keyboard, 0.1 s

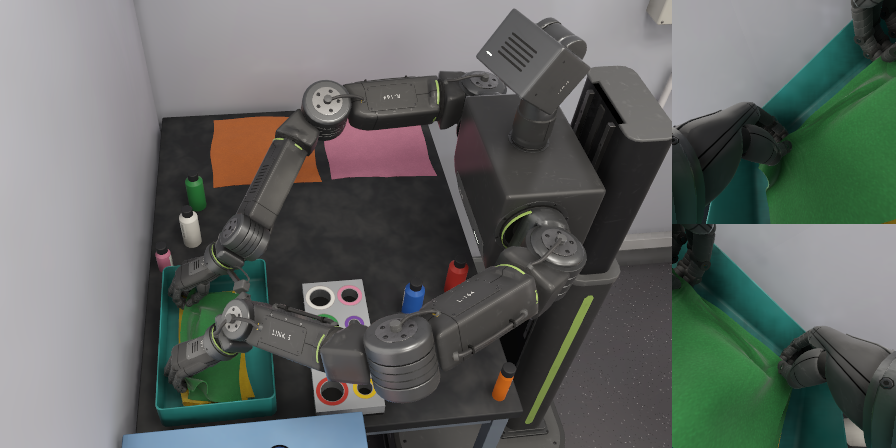R -250 1082 793, -10 100 -1, -99 -10 -12, 0, tips 15 47 98, 17 56 105, 4 56 105, -10 50 101, -24 55 92. L -231 1083 639, -10 99 -1, 99 10 12, 0, tips 13 -43 101, 16 -54 106, 4 -55 104, -11 -50 102, -24 -51 91. Base. Camera 1107, 2 73 68, 100 -3 0

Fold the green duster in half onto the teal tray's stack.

R> d1 z18 thumb -1 -13 3 index 0 6 2 middle 0 3 1 ring 0 2 0 little 1 2 0 L> d1 z16 thumb -1 14 4 index 0 -8 2 middle -1 -3 1 ring 0 -3 0 little 0 -2 0
